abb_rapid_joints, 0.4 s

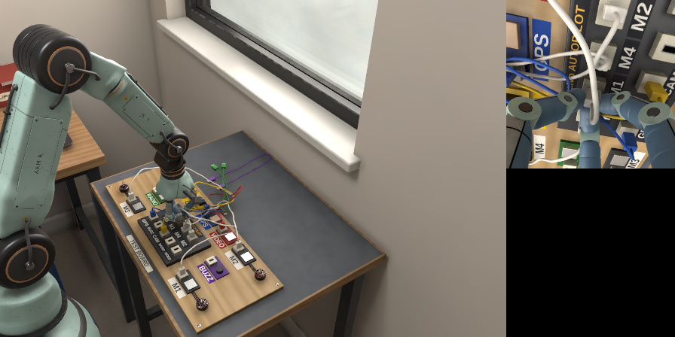R joints 7 13 126 9 29 -155, 367 -34 58, 5 5 -100, -76 64 -1, 3, tips 0 -12 146, 7 11 146, -4 1 142. Torso joints 228. Base. Camera -279 -744 934, 64 46 -61, 58 -81 0
MoveAbsJ [7.2,12.7,125.9,9.1,29.3,-154.8], vmax, fine, tool0;
g_MoveTo 3.4;
Set_thumb [0.0,-12.2,146.2];
Set_index [6.8,10.9,145.7];
Set_middle [-3.9,1.5,141.7];
Set_torso [227.6];
Set_base [0.0,0.0,0.0];

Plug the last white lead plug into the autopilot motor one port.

MoveAbsJ [7.0,13.1,127.5,10.4,25.9,-156.7], vmax, fine, tool0;
g_MoveTo 0.0;
Set_thumb [0.0,1.8,138.9];
Set_index [-7.7,-4.3,135.1];
Set_middle [5.5,-2.6,136.2];
